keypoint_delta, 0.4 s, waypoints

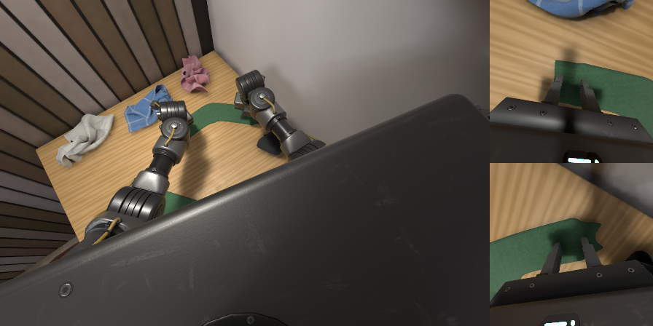R 24 736 510, 4 99 15, 97 0 -22, 37. L -260 735 434, -23 94 26, 74 0 67, 33. Base. Head -24 68. Camera 1572, 0 93 38, 100 0 0

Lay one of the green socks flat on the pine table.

R501505501505500498495500501 L499503501497500497503500503 B500500500
